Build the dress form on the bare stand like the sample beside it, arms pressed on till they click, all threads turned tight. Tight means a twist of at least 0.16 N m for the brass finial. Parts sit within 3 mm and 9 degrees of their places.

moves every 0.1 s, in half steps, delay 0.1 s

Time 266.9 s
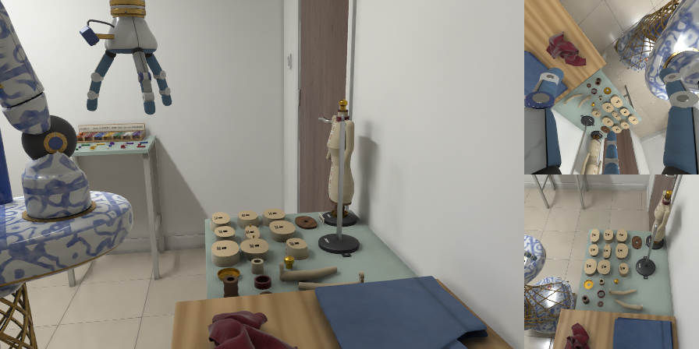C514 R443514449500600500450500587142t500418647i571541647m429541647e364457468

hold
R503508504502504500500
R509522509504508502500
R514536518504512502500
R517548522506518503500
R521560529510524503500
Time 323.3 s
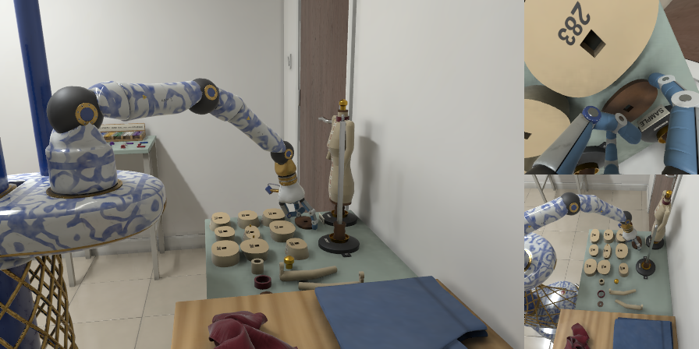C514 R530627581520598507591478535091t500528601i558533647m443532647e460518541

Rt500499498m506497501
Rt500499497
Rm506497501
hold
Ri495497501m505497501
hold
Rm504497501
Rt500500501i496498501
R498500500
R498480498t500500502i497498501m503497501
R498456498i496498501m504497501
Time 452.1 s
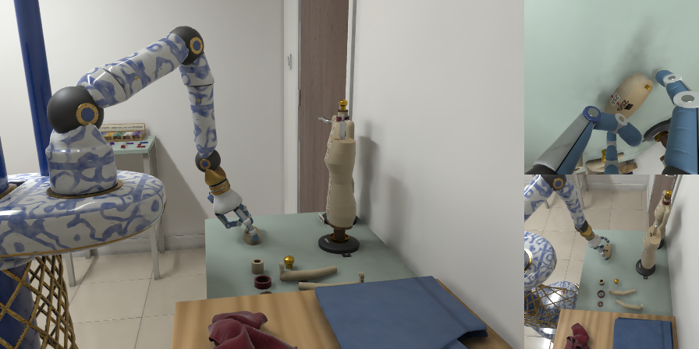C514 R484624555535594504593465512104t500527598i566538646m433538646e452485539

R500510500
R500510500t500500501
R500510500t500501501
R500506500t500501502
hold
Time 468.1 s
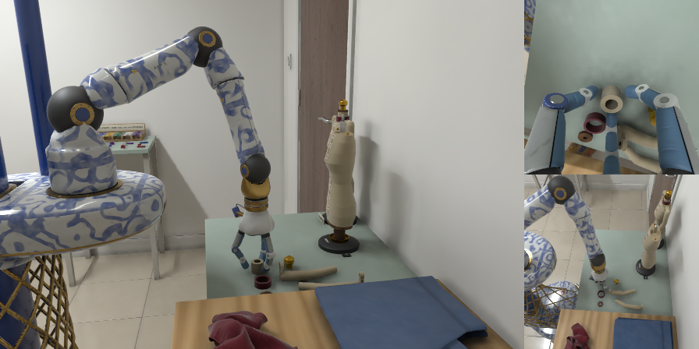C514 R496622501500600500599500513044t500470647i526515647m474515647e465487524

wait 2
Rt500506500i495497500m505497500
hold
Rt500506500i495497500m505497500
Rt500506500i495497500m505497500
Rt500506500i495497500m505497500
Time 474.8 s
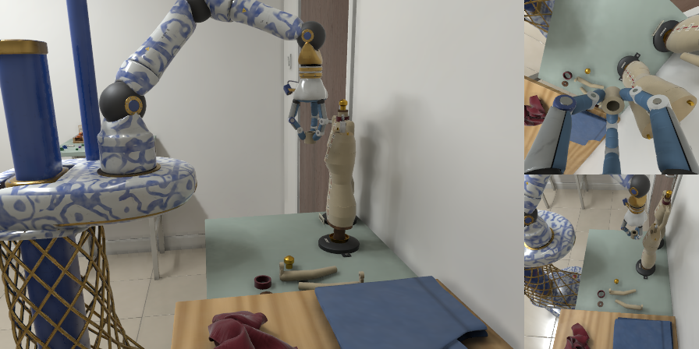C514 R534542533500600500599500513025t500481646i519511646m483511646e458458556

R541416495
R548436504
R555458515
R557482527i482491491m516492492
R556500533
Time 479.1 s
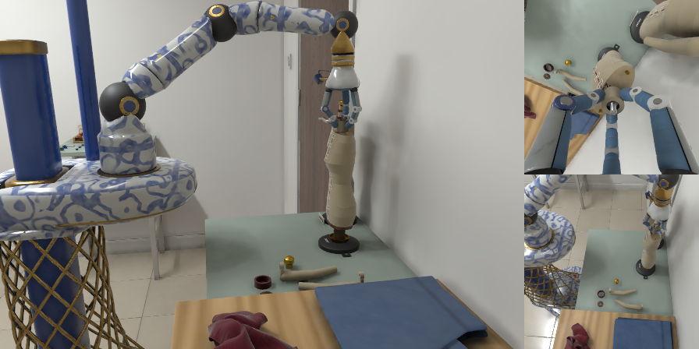C514 R556537539503600502599497513025t500481646i518511646m483511646e474471554

R500504500
R500504498
R500504498
hold
R500502500
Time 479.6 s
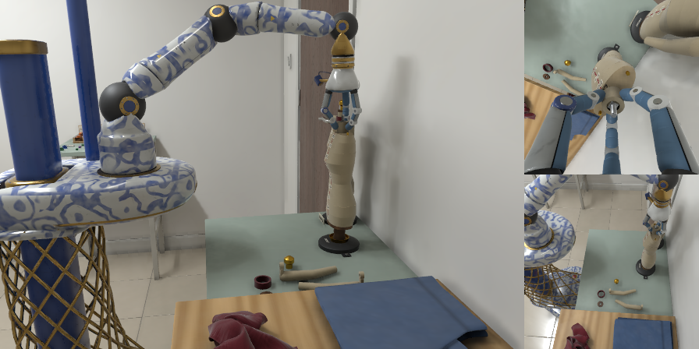C514 R556539539503600502599497513025t500481646i518511646m483511646e474471554

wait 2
Rt500506498i490495496m508496497
Rt500499500i499500500m501500500
Ri501500500m499500500
Rt500498500i501501500m499501500
Rt500498500i501501500m498501500
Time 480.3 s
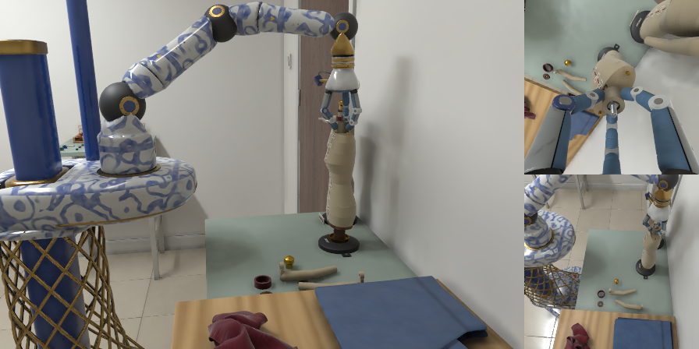C514 R556539539503600502599497513028t500480647i520512647m481511647e474471554

Rt500497500i502501500m498501500
Rt500491500i507504500m493504500
Rt500487500i510506500m490506500
Ri508504500m491505500
Ri504502500
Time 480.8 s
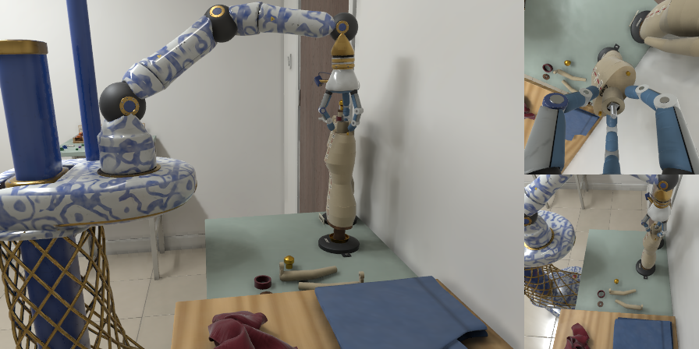C514 R556539539503600502599497513048t500468647i528517647m473516647e474471554

hold
Rm499500500
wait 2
R500478500
R500454500
R498436498
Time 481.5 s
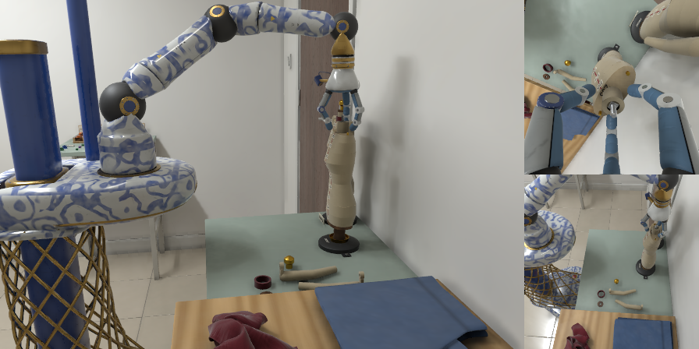C514 R556537539503600502599497513054t500465647i530518647m470518647e474471553

R497434496
R486454486
R473484474500500502500
R460528463e474478513
R453564454
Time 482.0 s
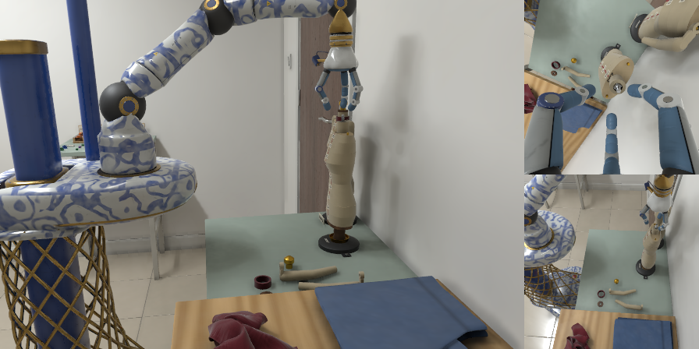C514 R553525536503600502599497513054t500465647i530518647m470518647e471466550

R450580449
R448582449
R448580449498500502500
R448582451e496498501
R448582449e502502498
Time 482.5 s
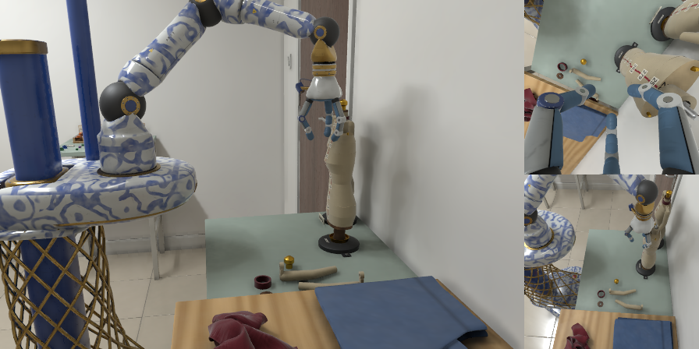C514 R541543525502600502599498513054t500465647i530518647m470518647e465461552

R448582449e507504493
R450580449e514506488
R450580449498500502500
R448582449
R448582449
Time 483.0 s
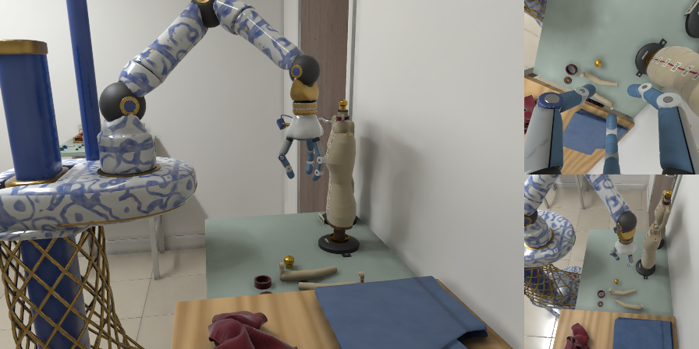C514 R526567510501600501599499514054t500465647i530518647m470518647e468462550

R448580449
R450580449e534524466
R450580449
R448582449498500502500
R450580449
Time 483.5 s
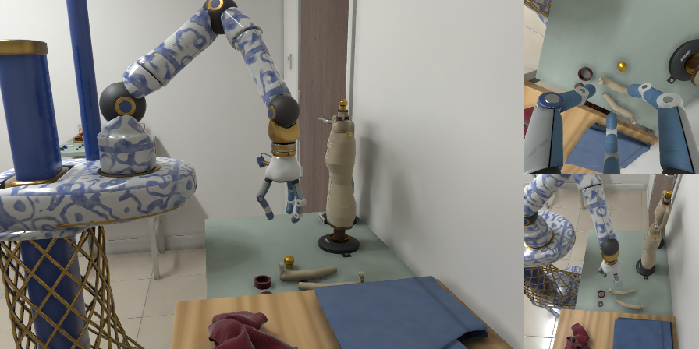C514 R512589497501600501599499514054t500465647i530518647m470518647e476467540

R452580452
R459574459
R468568468e531540447
R482560482e527540463
R493548493e520534472
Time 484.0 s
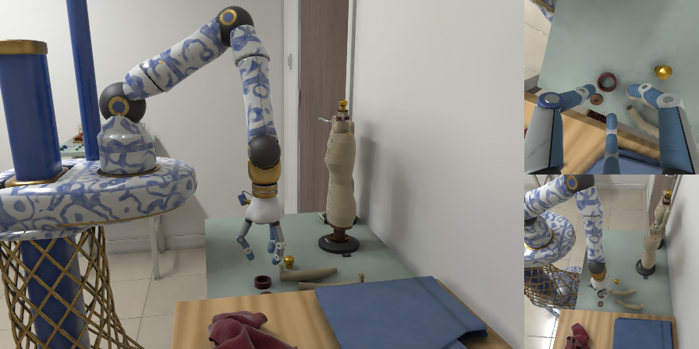C514 R500610485500600500599500514054t500465647i530518647m470518647e486477524

R498526500e508516485
R500508500e503506494
Re500502500
hold
hold
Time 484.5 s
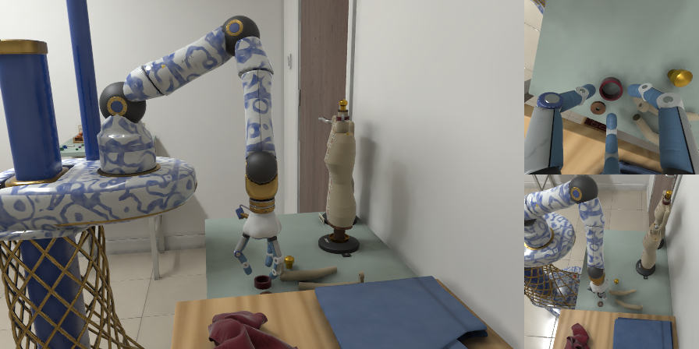C514 R500617484500600500599500514054t500465647i530518647m470518647e488481520

R500504500
R498508500
R498510500
R498510502500502500500
R500510500
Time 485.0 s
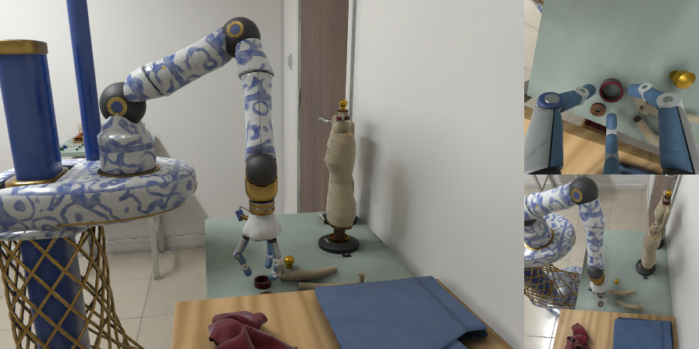C514 R499618484500600500599500514054t500465647i530518647m470518647e489482520

R500510498
R500510500
R500510500
R500510500
R500510500
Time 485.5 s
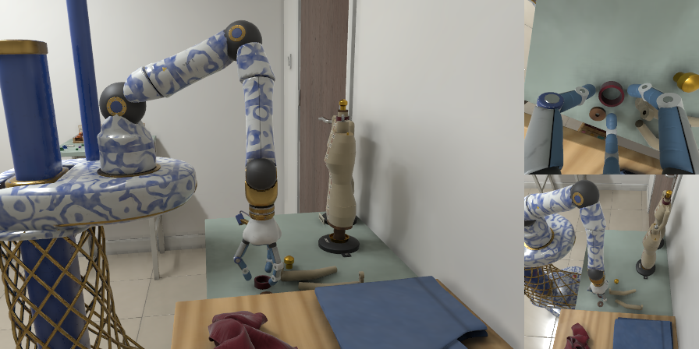C514 R499621484500600500599500513054t500465647i530518647m470518647e490484518

R500508500
R500508500
R500510500
R500510500
R500506500
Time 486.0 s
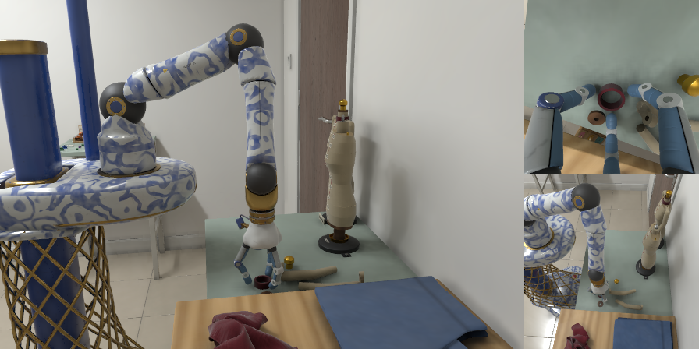C514 R499624484500600500599500513054t500465647i530518647m470518647e491486517

hold
hold
Rt500503500i497498500m503498500
Rt500505500i495497500m505497500
Rt500505500
Rt500505500i495497500m505497500
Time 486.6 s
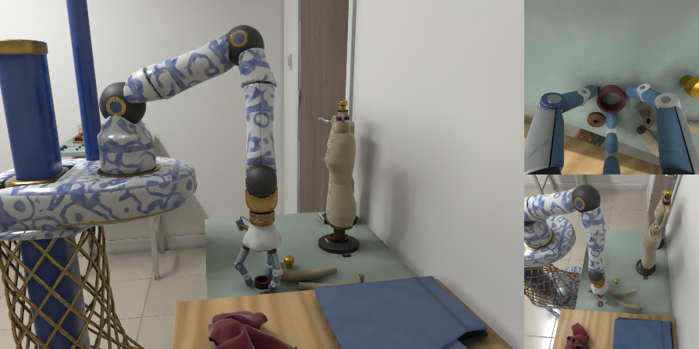C514 R499624484500600500599500513047t500469647i527516647m473516647e491487517

Rt500505500i495497500m505497500
Rt500505500i495497500m505497500
Rt500501499i498499499m502499499
Rt500504498i494496497m506497497
Rt500508497i490494495m510494495
Rt500510497i488493495m512493495
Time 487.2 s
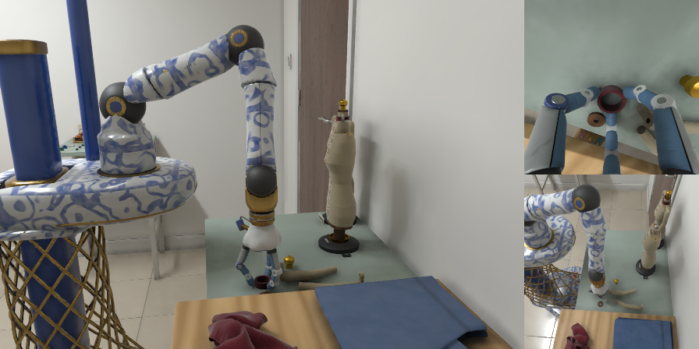C514 R499624484500600500599500513039t500472647i524514647m476514647e491487517

Rm511494496
hold
hold
R498480500m510493496
R500456500
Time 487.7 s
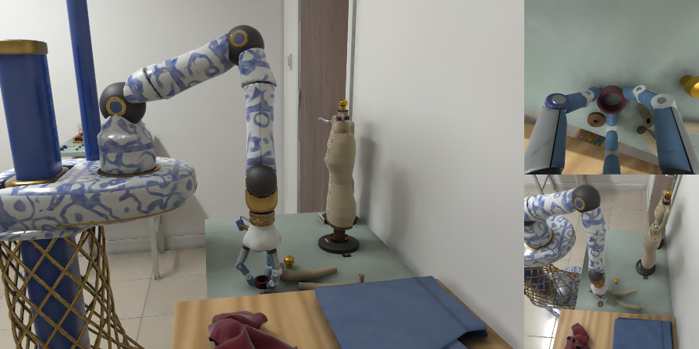C514 R499624484500600500599500513037t500473646i523513646m478513646e491487517

R502438502
R507430507
R518422518
R529416530e469456571
R537412539
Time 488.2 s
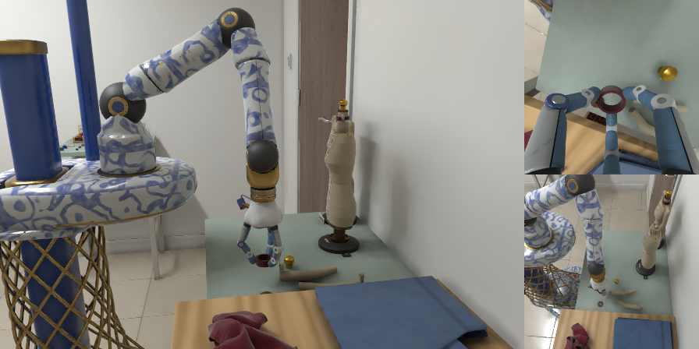C514 R501608486500600500599500513037t500473646i523513646m477513646e485475525

R543412542
R545412542
R545412544
R545412544e462476548
R545412544
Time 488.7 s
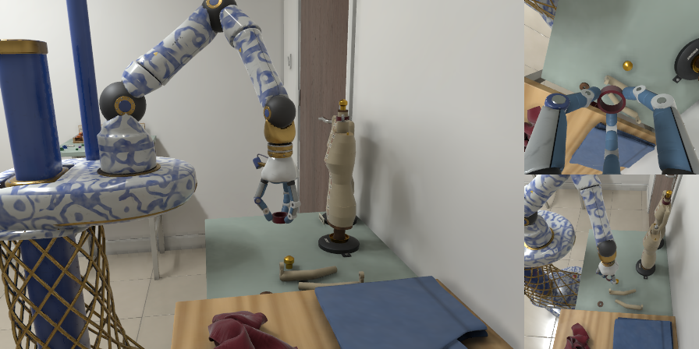C514 R512585497500600500599500513037t500473646i523513646m477513646e474465541

R547412546
R545412544
R545412542
R547412544e482492518
R547412544e486498516
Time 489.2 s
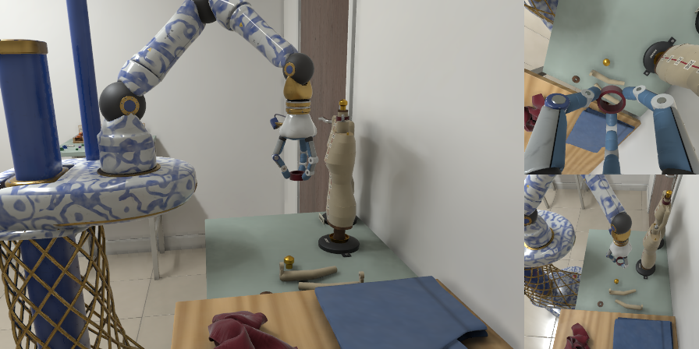C514 R524561508500600500599500513037t500473646i523513646m477513646e465459549

R547412546e491498509
R545412544502498500500e498500504
R545412544
R547416544
R549422546
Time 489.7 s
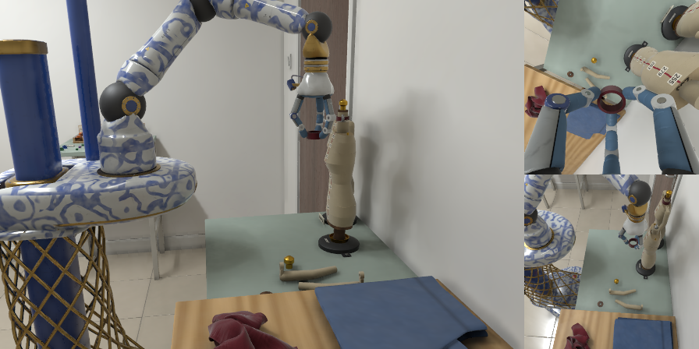C514 R534540518500600500599500513037t500473646i523513646m477513646e462458551

R550438549
R552460551
R554484551
R552502551
R545510544
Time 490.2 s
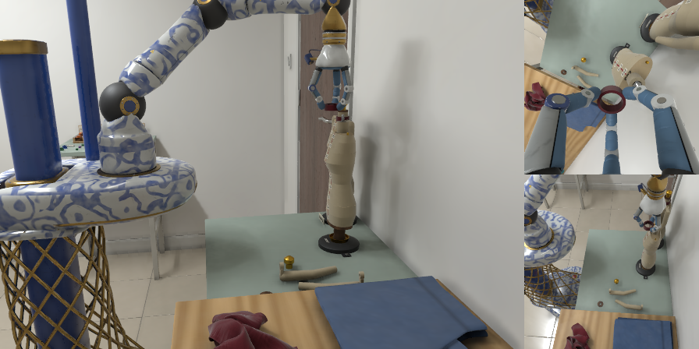C514 R547524531500600500599500513037t500473646i523513646m477513646e469464551

R534508534
R520506519
hold
R500500500500500500500
hold
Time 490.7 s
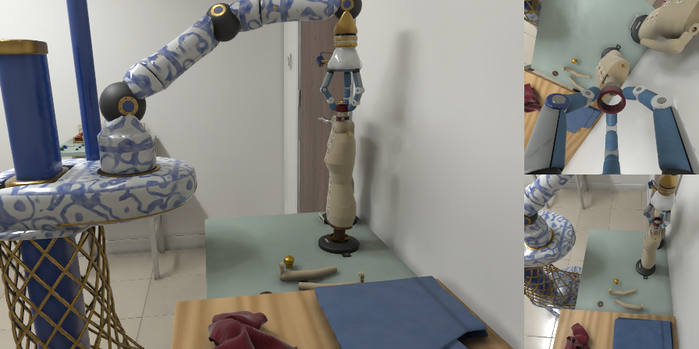C514 R556526540500600500599500513037t500473646i523513646m477513646e476471550

hold
R500500500
R500504500503500494500
R498508500503500490500
R494510499501500488500
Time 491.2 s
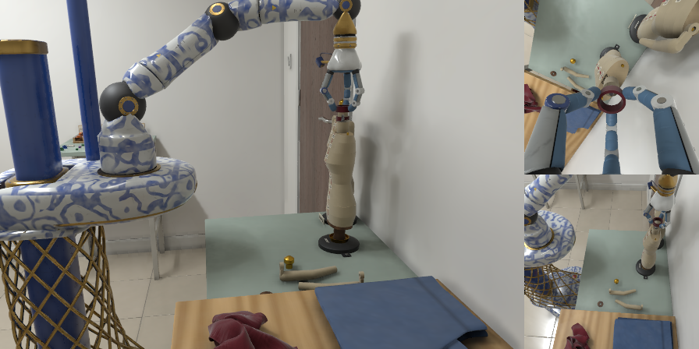C514 R556526540502600501599498513037t500473646i523513646m477513646e475470550

R496510500501500488500e473482521
R496510500501500488500
R496510500501500488500
R496510500501500490500
R496510500501500492500
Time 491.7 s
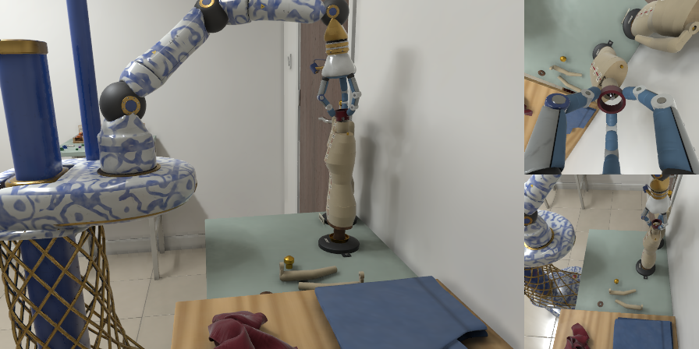C514 R555529540513599503598487513037t500473646i523513646m477513646e468465555

R498510500
R500510498
R502510500
R502508500
R502504500
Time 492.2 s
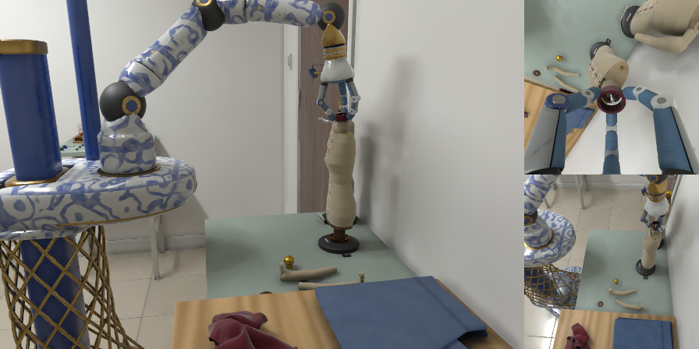C514 R555532540515599503598485513037t500473646i523513646m477513646e466464555

R504502500
R504502500
R504502500500500502500
R502504500500500504500
R502504500499500506500
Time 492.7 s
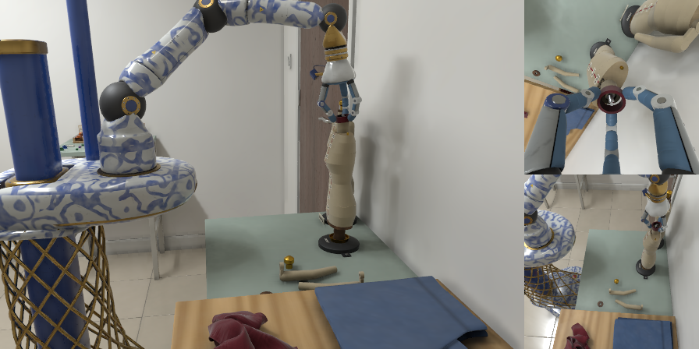C514 R556533540514599503598486513037t500473646i523513646m477513646e467465555

R502506500501500508500
R502506500499500510500
R502508498499500512500
R500510500498500514500
R500510500499500512500
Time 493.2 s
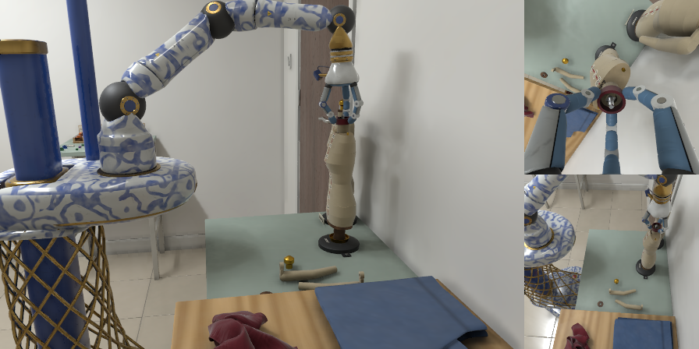C514 R556535540505600502599495513037t500473646i523513646m477513646e472469554

R502508500499500508500
R500508500500500504500
R498510500
R498512500
R500512502
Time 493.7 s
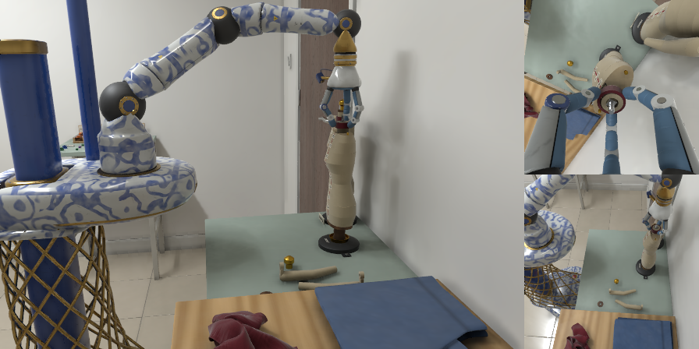C514 R556537540500600501599500513037t500473646i523513646m477513646e476472553

R500510502
R500506500
R500504500
R500506500
R500506500
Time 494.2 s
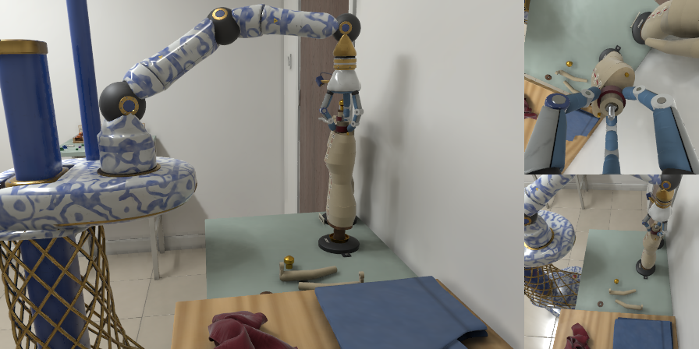C514 R556540540500600501599500513037t500473646i523513646m477513646e476473553

R498504500
R498502500
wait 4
R500502500
hold
R500502500
hold
hold
Rt500508497i491493497m508494497
Rt500497502i501499502m499500502
Rt500476506i516509505m483509505
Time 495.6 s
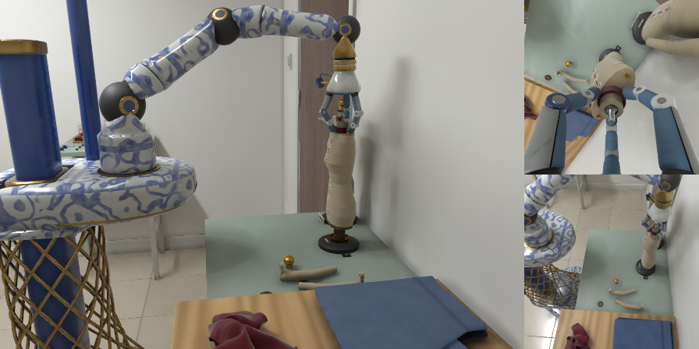C514 R556540540500600501599500513037t500473646i523513646m477513646e476473554

Rt500457503i536521503m463521503
Rt500457499i538522501m461523501
Rt500469495i529517498m467519499
Ri519511495m479513495
Rt500493498
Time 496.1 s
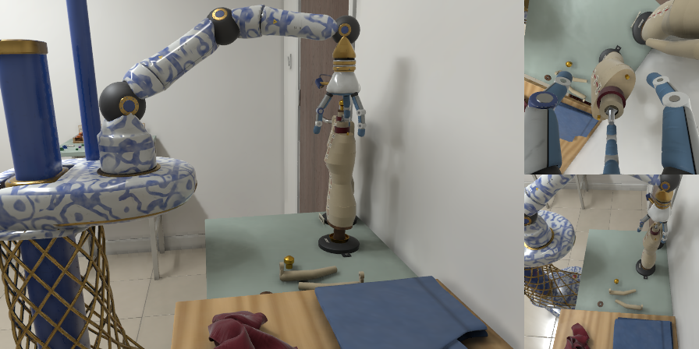C514 R556541540500600501599500513126t500425649i560534651m440535650e476473554

Rt500497499
hold
R500492500t500508499i498499499m502498499
R500472500t500513500i492496500m508495500
R498450498t500512500i490495500m510494500
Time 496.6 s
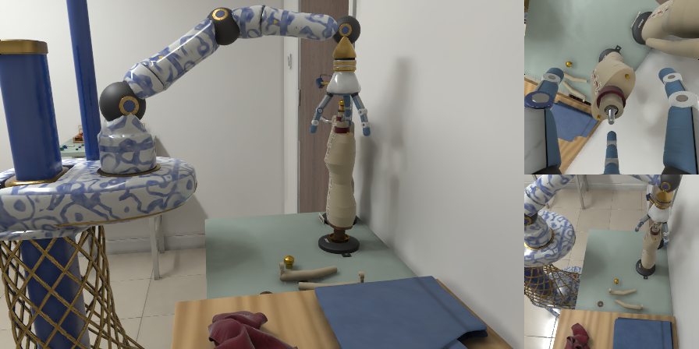C514 R556540540500600501599500513142t500420647i570540647m430540647e476473554

R495436495t500509500i491495500m510494500
R483444488500498500500t500506500i491495500m509495500
R462484469500492502500t500504500i491495500m509495500e469470506
R439530454500488502500t500504500i491495500m509495500e456462515
R428556447500488500500t500506500i491495500m509495500e452460512
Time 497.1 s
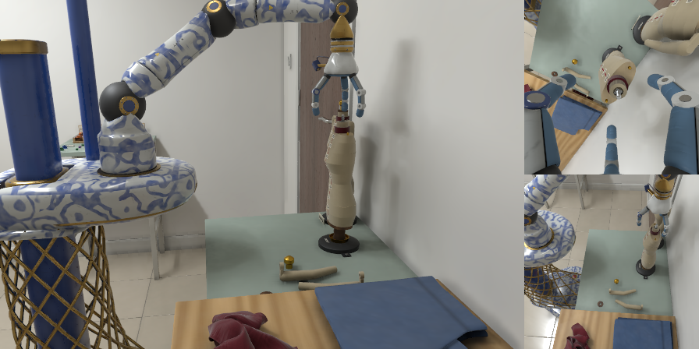C514 R552529537500600501599500516111t500436647i555532647m446531647e472467552

R427562442500488500500t500507500i491495500m509494500
R425564442498488502500t500508500i491495500m510494500
R427564442498486502500t500508499i491494498m510494497
R426562444498486500500t500508500i490494494m510494493
R427564442498488500500t500508500i490494490m510494489
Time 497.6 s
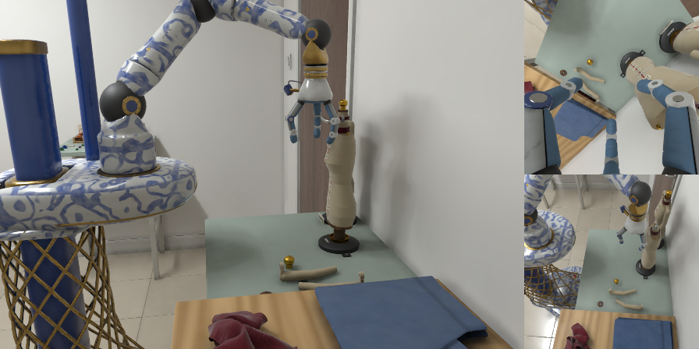C514 R533545522500600501596500528082t500446647i541524647m460523646e461458552

R429566443498488502500t500509498i489494488m510494489e494488483
R435568441500486502500t500511492i495497493m504498494e506496481
R441572438500486502500t500512488i497498495m503498496
R445576437498488500500t500512489i498499498m502499498
R454580436498488500500t500507498i497498498m503499498
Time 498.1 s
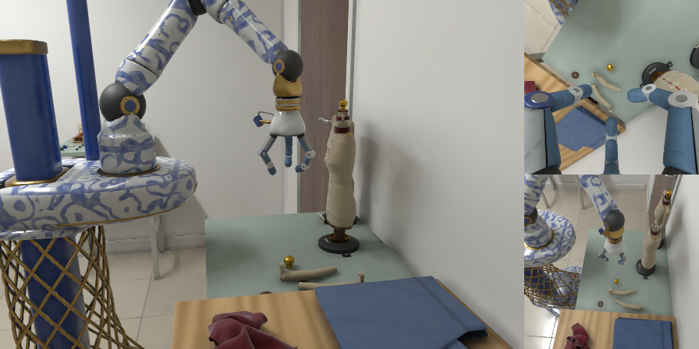C514 R516562508500600501592500538053t500461642i528516634m472516634e461454545

R460582436498486500500t500495504i499500500m501500500
R468584435500486500500t500497501i499500500
R476586434500486500500t500502495e558542443
R482588433498488500500t500504497i499499500m501499500
R488590434498488500500t500503498i496497498m504497498
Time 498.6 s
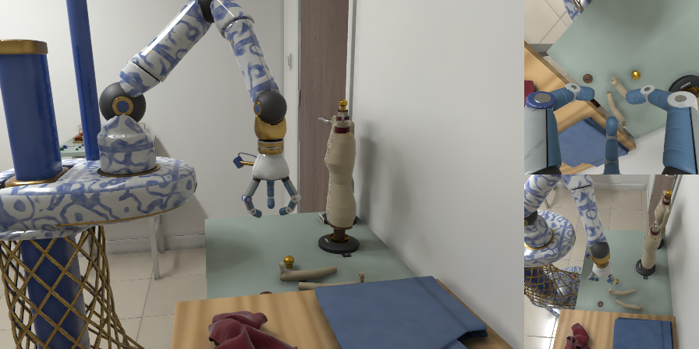C514 R504586489499600501586500551047t500466636i526515633m474515633e473462532

R490590434500488500500t500502499i500499500m500499500
R492588438500488498500t500501498i498499499m502499499
R492584449498490498500t500501499i502501501m498502501e533560432
R495574461498492498500
R499560480m498501501
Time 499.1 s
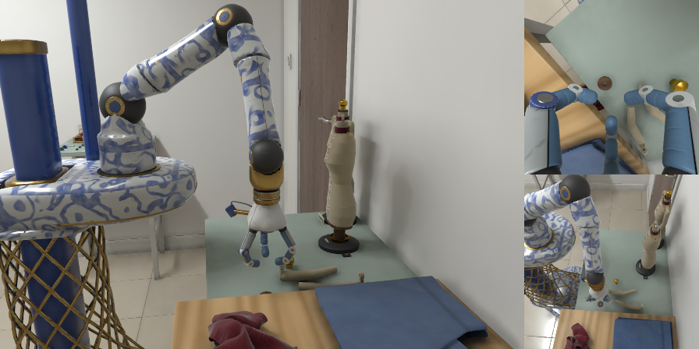C514 R502608474499600501581500559041t500470633i524514632m476514632e485478512

R499546492
R500524500
hold
R500498500
hold
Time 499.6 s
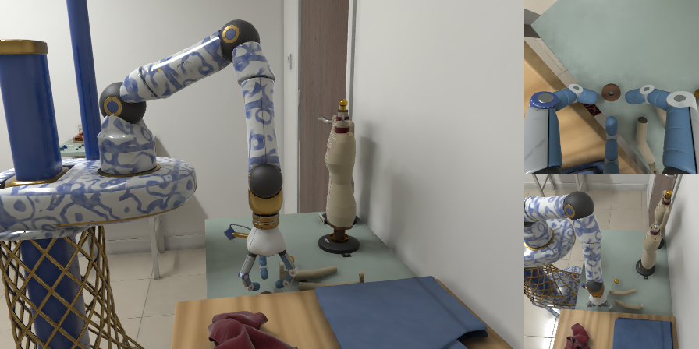C514 R501621470500600500579500561043t500470633i525514633m474515633e488485505

hold
hold
R500498500
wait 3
R502502500
R502506500
R502510500
R500510500
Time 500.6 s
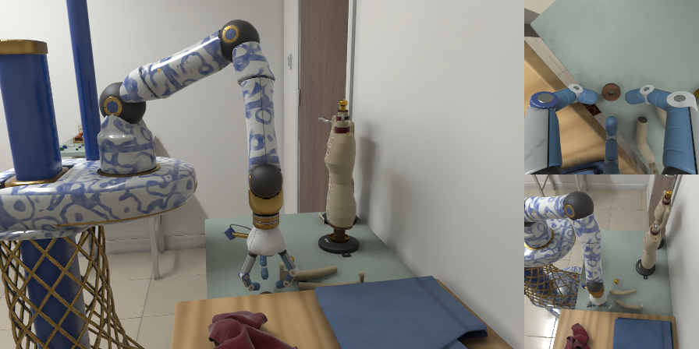C514 R501621470500600500579500561043t500470633i525514633m474515633e488485505

R500510502500498500500
R500510502
R500512500
R500512500
R500510500
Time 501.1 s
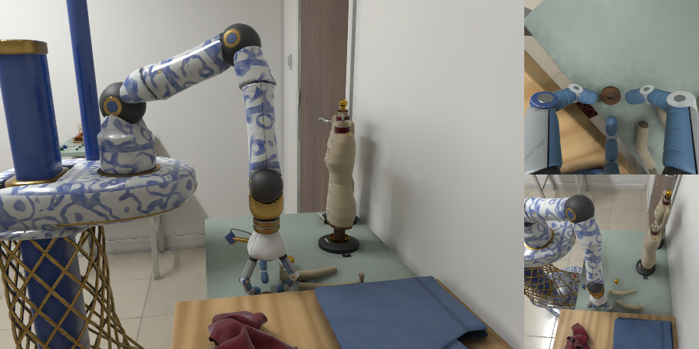C514 R501624471500600500579500562043t500470633i525514633m474515633e489487504

R500508500
R500510500
R500510500
R500510500
R500506500
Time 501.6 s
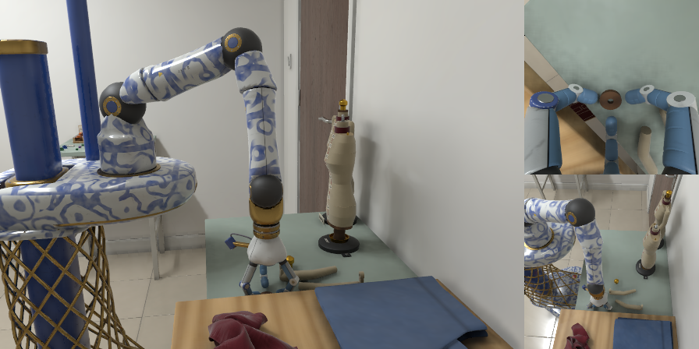C514 R501627471500600500579500561043t500470633i525514633m474515633e490490502

R500504500
R500504500
hold
R500502500
R500504500
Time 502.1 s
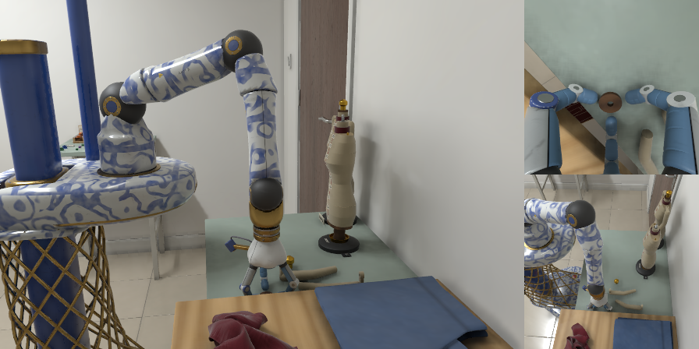C514 R501628471500600500579500562043t500470633i525514633m474515633e490491502

hold
R500504500
R500504500
R500500500
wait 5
Rt500502500
Rt500506500i496498500m504498500
hold
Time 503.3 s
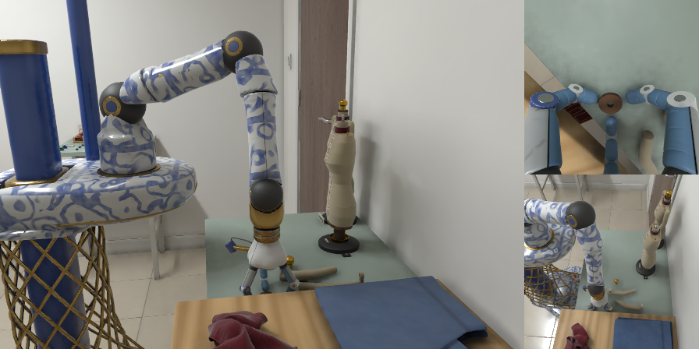C514 R502629470500600500579500562043t500470633i526514632m474515632e490491501

Rt500504500i496498500m504498500
Rt500503500i496498500m504498500
Ri496498500m504498500
Rt500503500i496498500m504498500
Rt500503500i496498500m504498500
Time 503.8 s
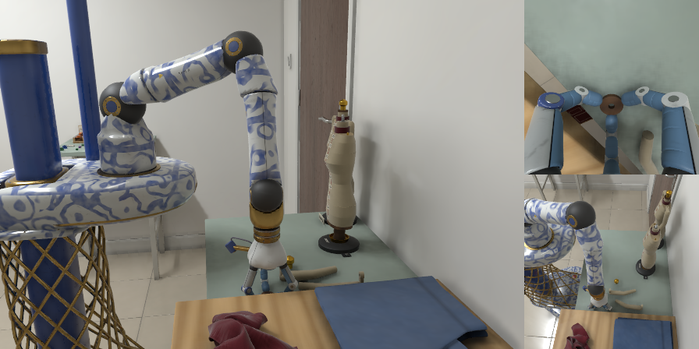C514 R502629471500600500579500562030t500477633i520512633m480512632e490491501

R500502500t500499499i498499499m502499499
Rt500501498i496498497m504497497
hold
Rm504498498
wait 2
R500478500
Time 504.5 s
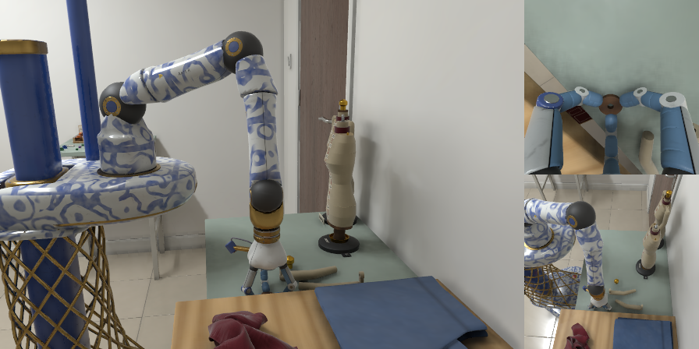C514 R502629470500600500579500562027t500478632i518510632m481510632e490491501

R500454500
R501436504500502500500
R507428511500504500500
R519418525500506500500
R531412540500510500500e482450582
